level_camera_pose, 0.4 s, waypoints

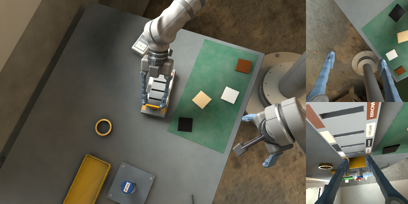R -121 909 269, -17 72 -67, 97 1 -24, 48. L 194 807 112, 0 100 0, -32 0 95, 124. Camera 962, -13 95 28, 99 14 0
R470727317483572433597501476048 L549702278500600500468500595124

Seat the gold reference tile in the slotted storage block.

R470728317482572433597501476062
